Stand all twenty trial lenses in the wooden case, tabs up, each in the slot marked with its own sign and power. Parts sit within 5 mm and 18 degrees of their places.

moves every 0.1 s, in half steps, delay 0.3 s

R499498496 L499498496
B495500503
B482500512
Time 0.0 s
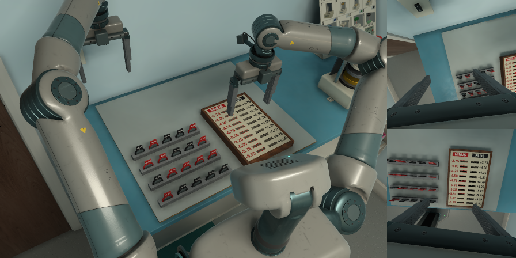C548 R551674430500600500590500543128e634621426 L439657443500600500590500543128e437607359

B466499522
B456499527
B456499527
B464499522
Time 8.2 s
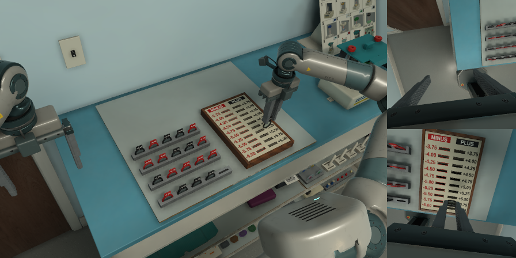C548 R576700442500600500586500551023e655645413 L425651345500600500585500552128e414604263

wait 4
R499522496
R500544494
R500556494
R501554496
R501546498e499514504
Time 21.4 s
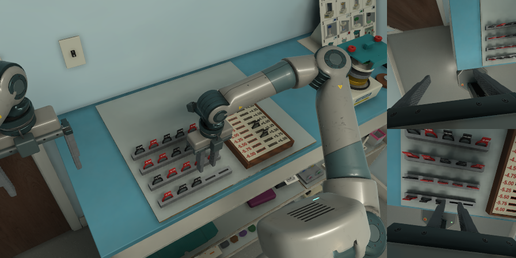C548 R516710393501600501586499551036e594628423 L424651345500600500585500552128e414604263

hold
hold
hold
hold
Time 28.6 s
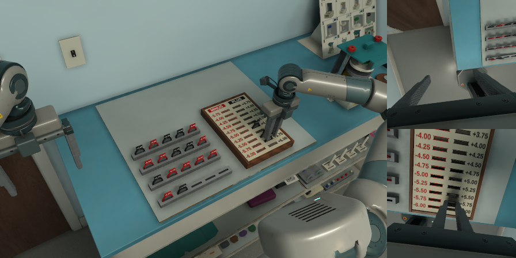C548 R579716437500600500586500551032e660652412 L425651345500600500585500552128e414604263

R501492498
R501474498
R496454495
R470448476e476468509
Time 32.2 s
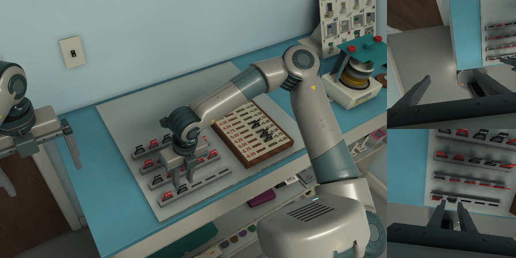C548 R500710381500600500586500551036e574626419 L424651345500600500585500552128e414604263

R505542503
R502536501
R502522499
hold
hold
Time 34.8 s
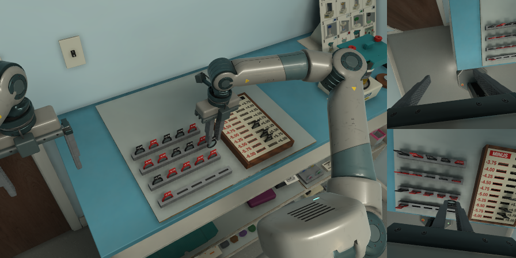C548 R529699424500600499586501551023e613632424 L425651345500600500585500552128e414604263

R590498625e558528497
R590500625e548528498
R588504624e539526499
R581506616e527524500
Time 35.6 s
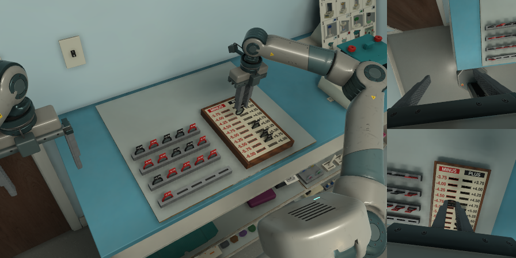C548 R556700463500600499586501551023e630641423 L425651345500600500585500552128e414604263

hold
hold
hold
hold
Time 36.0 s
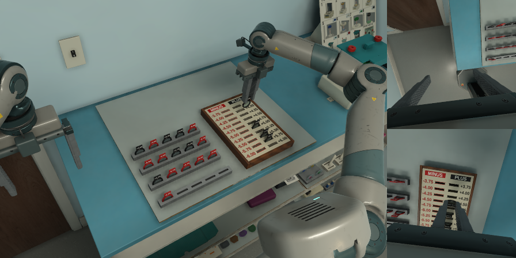C548 R560700469500600500586500551023e631642424 L425651345500600500585500552128e414604263

hold
hold
hold
R499496496
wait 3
R499522496
R501544496
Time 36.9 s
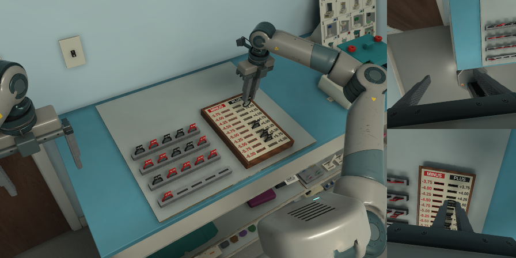C548 R560700469500600500586500551023e631642424 L425651345500600500585500552128e414604263

R501556496
R501554498
R501546498
R501542498
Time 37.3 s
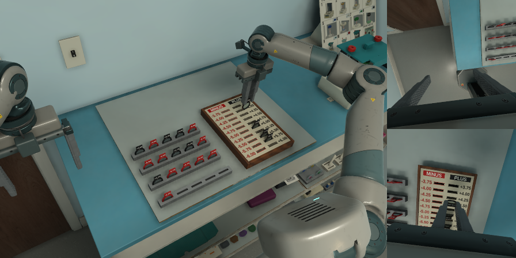C548 R560707469501600500586500551023e632645424 L425651345500600500585500552128e414604263

R499536498
R499530498
R499520498
hold
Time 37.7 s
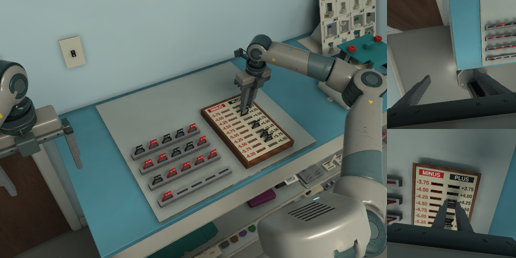C548 R560713469500600500586500551023e633648425 L425651345500600500585500552128e414604263

hold
hold
R501500498500500500513
hold
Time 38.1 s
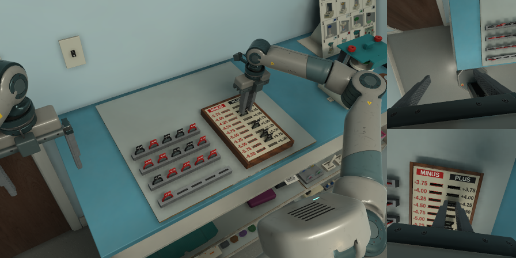C548 R560716469500600500586500551023e633649425 L425651345500600500585500552128e414604263

R501498498
hold
R501484498
R501462498e493480498
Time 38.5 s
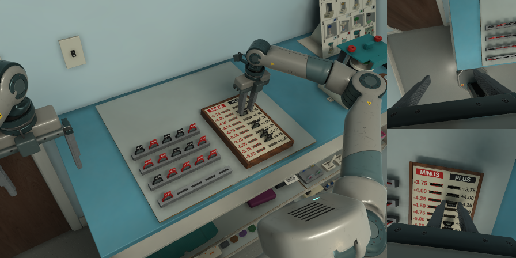C548 R560716469500600500586500551036e633649425 L425651345500600500585500552128e414604263

R488450483e491474497
R468452455e484468496
R446464424
R428476401500500500500
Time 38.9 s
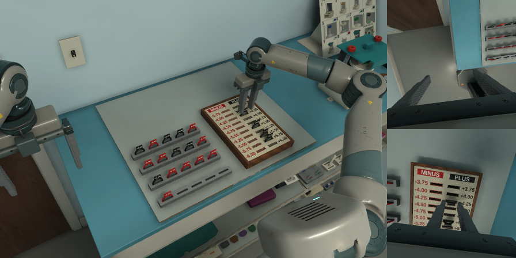C548 R560712469500600500586500551036e633647425 L425651345500600500585500552128e414604263

R418486387
R414492380
R413494378e442476507
R410496377e433470506
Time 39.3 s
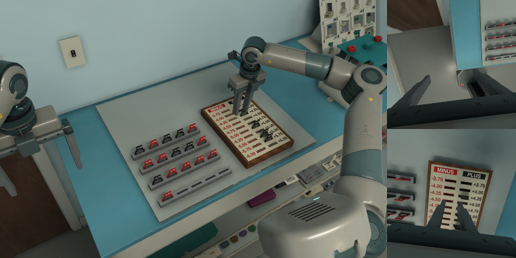C548 R549707455500600500586499551036e629643425 L425651345500600500585500552128e414604263

R410498377
R410500377
R412502376
R412502376e404476500
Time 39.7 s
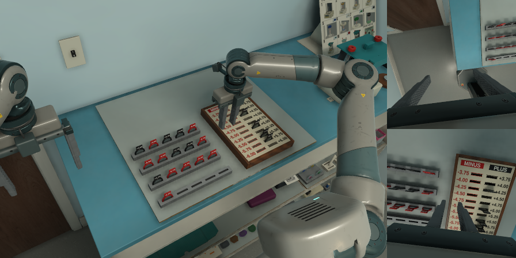C548 R535707436500600501586499551036e619638426 L425651345500600500585500552128e414604263

R413504378e398474495
R413504378e391474491
R412504376e388476488
R412504376e382480483
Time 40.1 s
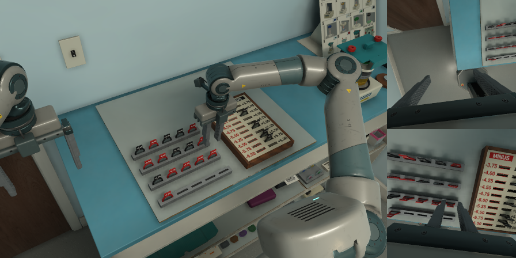C548 R520707417501600501586499551036e604634426 L425651345500600500585500552128e414604263

R413506378e378482476
R413508378e376484471
R417508383e381486465
R426506393
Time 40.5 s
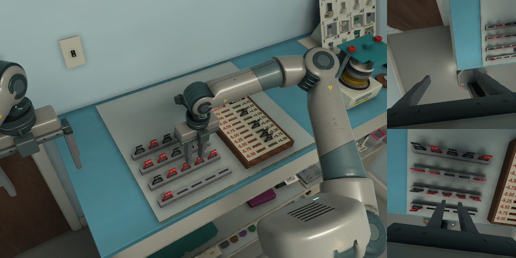C548 R506708398501600501586499551036e585630423 L424651345500600500585500552128e414604263

R437506410
R452504431
R469504453
R484502474
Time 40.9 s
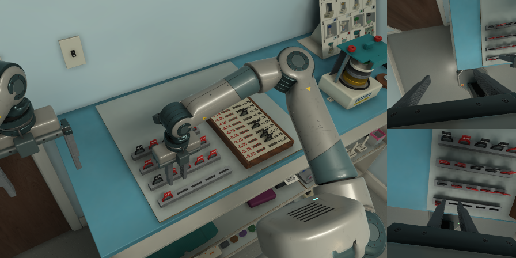C548 R493710380501600500586499551036e567627417 L424651345500600500585500552128e414604263

hold
hold
hold
hold
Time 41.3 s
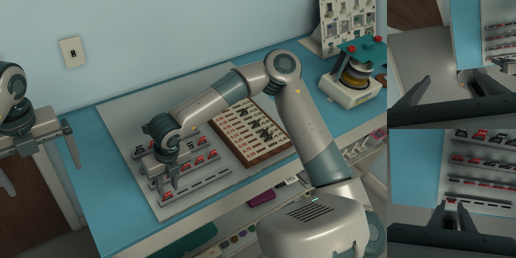C548 R488710375500600500586499551036e561627415 L424651345500600500585500552128e414604263

hold
hold
R504498501
R506498500
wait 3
R502518501
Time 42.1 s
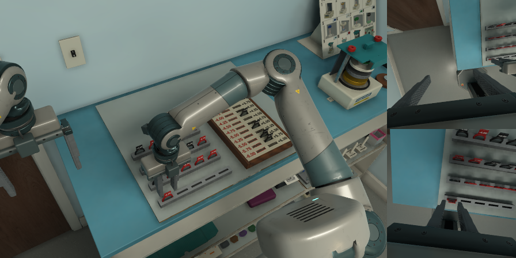C548 R488710375500600500586500551036e561627415 L424651345500600500585500552128e414604263

R502536501
R502544501
R502536499
R502522499
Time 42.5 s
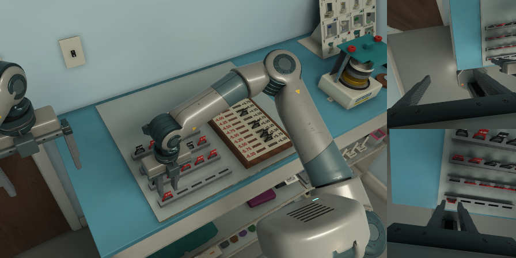C548 R488714375500600500586500551036e561629416 L424651345500600500585500552128e414604263

hold
hold
hold
R504498499500500500464
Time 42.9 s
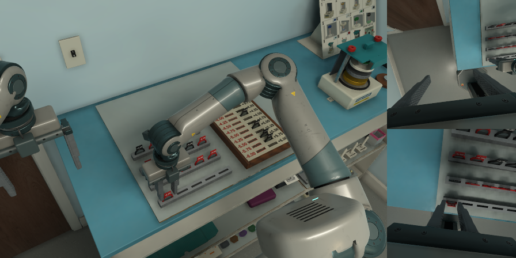C548 R488718375500600500586500551036e560632417 L424651345500600500585500552128e414604263

hold
hold
R502498499
R502494499e502494499
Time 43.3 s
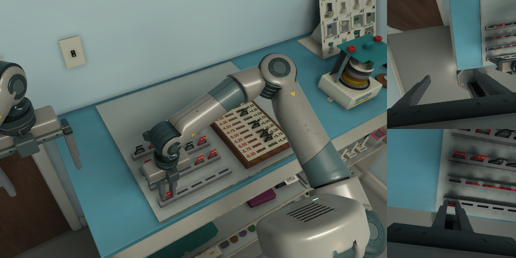C548 R489718375500600500586500551023e560632417 L424651345500600500585500552128e414604263

R502476499e505482494
R505452503
R517432522
R533424546
R554432576
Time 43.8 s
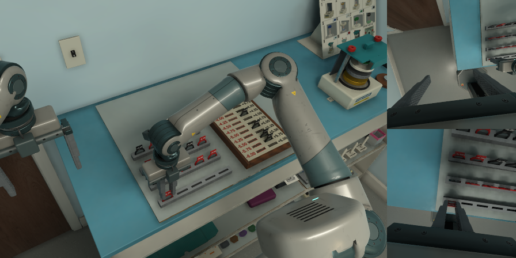C548 R488715375500600500586500551023e561629416 L424651345500600500585500552128e414604263

R571444598
R582458613e614504532
R587470622e616510530
R588478624e614516526
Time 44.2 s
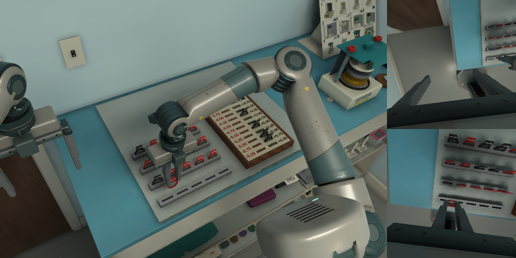C548 R495704385500600500586500551023e573626419 L424651345500600500585500552128e414604263

R588482626e609522523
R588486626e604526519
R588490626e598528514
R590494625e593530511
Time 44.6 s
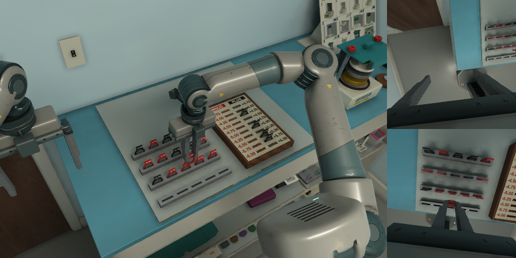C548 R508700405500600499586500551023e592628423 L424651345500600500585500552128e414604263

R588496626e586530507
R588498626e579530505
R588500626e572532503
R590502625e563530502
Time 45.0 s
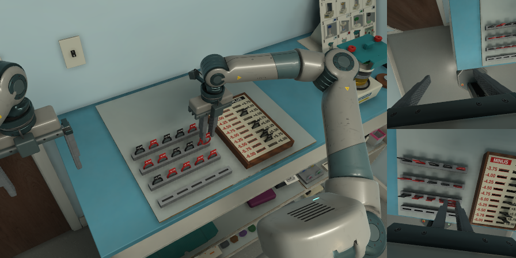C548 R522699425500600499586500551023e608633425 L425651345500600500585500552128e414604263

R588504624e554528500
R582504613
R572504601
R558504581
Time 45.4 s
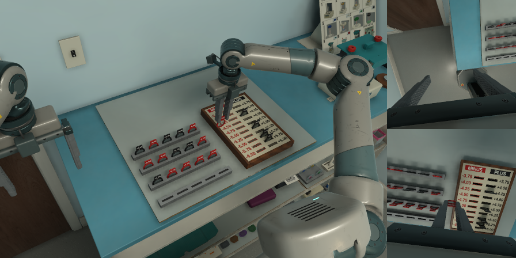C548 R538699448500600499586501551023e619637425 L425651345500600500585500552128e414604263

R543504560
R526502536
hold
hold
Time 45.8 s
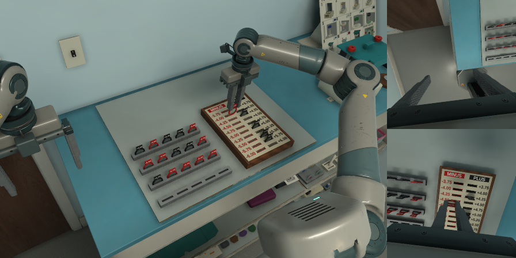C548 R547700461500600499586500551023e624641425 L425651345500600500585500552128e414604263

R502498499
hold
hold
hold
hold
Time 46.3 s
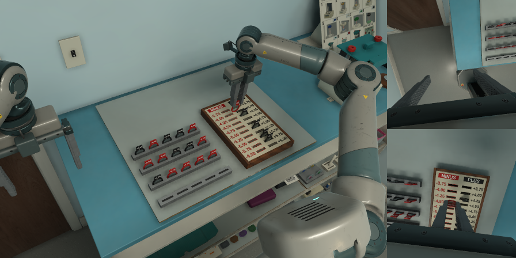C548 R548700462500600500586500551023e625641425 L425651345500600500585500552128e414604263

R499498496
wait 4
R499522498
R499544498
R499556498
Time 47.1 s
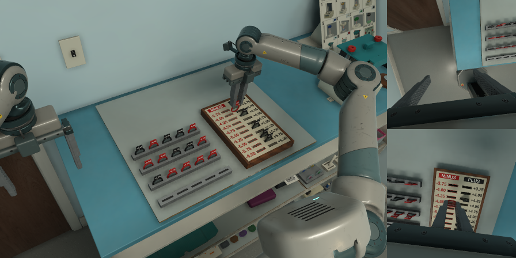C548 R548700462500600500586500551023e624641425 L425651345500600500585500552128e414604263

R501554498e500522506
R501546498501500502500e501516504
R501540498
R501534498
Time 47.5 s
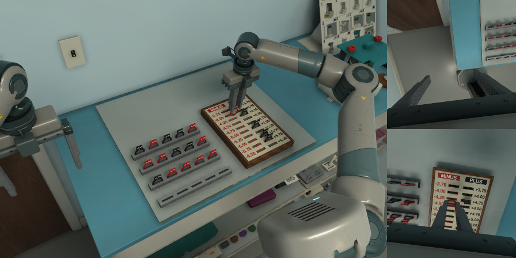C548 R548708462501600500586500551023e625645426 L425651345500600500585500552128e414604263

R501530498
R501520498
hold
hold
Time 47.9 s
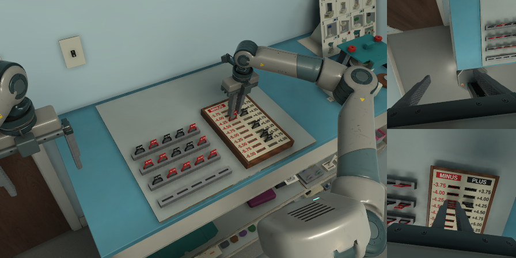C548 R548714462500600500586500551023e626647427 L425651345500600500585500552128e414604263

hold
hold
R501498498500500500513
hold
hold
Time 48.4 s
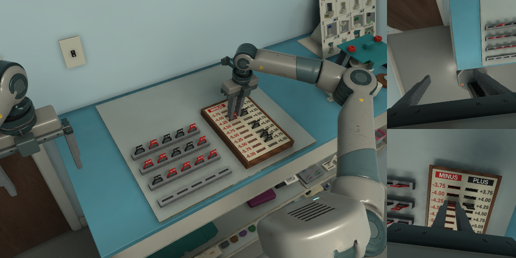C548 R548716462500600500586500551023e626648427 L425651345500600500585500552128e414604263

hold
R499486498
R499464498
R493450485
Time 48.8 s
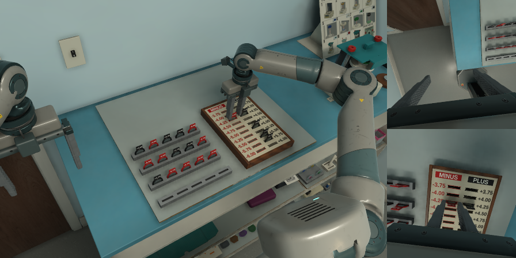C548 R548716462500600500586500551036e626648427 L425651345500600500585500552128e414604263

R482448460
R468462430
R457476404
R451488392e473476500
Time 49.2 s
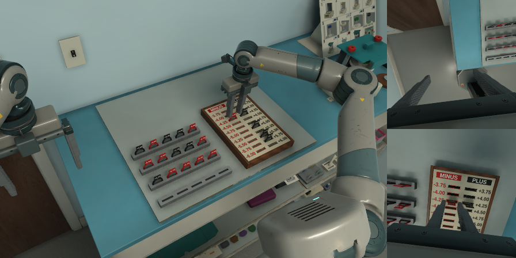C548 R547711461500600500586500551036e625645426 L425651345500600500585500552128e414604263

R446498385
R446504383
R447508380
R449510386
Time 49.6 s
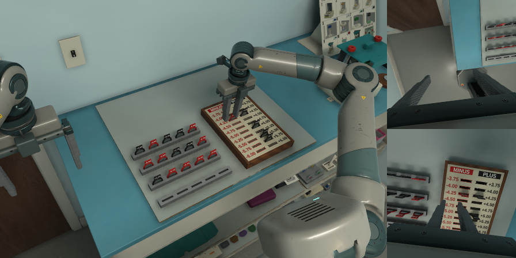C548 R540707447500600501586500551036e622641426 L425651345500600500585500552128e414604263

R454510397e449486503
R461510413e452486502
R469510432
R480508454
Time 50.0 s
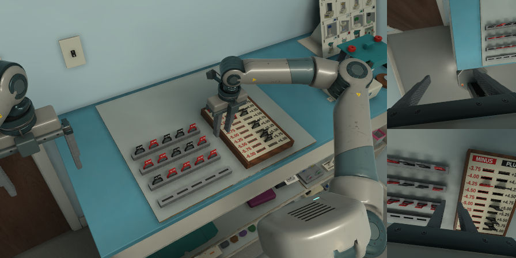C548 R531709428500600501586500551036e615639426 L425651345500600500585500552128e414604263

R490504474
hold
hold
hold
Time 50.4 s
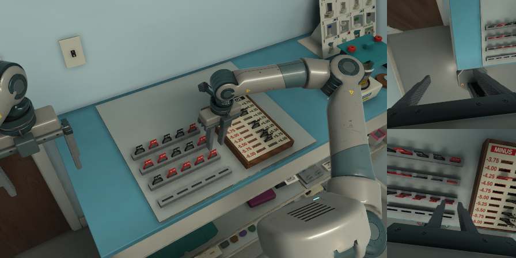C548 R526710418500600500586500551036e611637427 L424651345500600500585500552128e414604263

R503518497
R503536497
R503544497
R502538499
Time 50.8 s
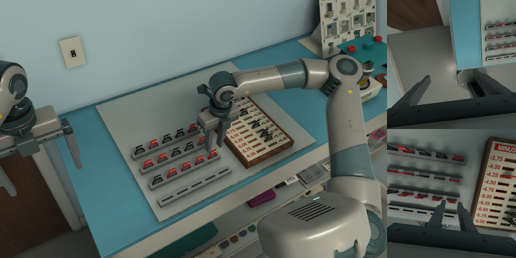C548 R526712417500600500586500551036e610638427 L425651345500600500585500552128e414604263

hold
R502510499
hold
hold
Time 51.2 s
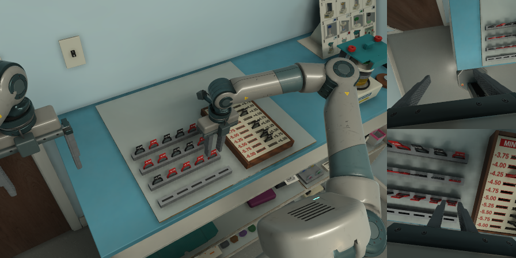C548 R526717417500600500586500551036e610641428 L425651345500600500585500552128e414604263

hold
R501498498500500500464
hold
R501498498
hold
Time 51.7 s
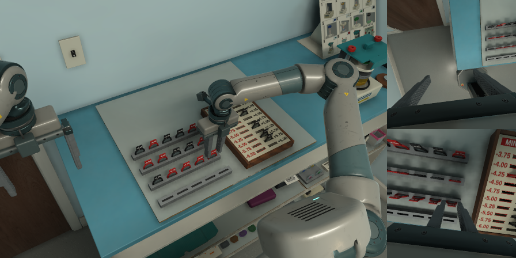C548 R526718417500600500586500551030e610642428 L425651345500600500585500552128e414604263

R502486499
R502464499
R513442509e514472490
R530428524
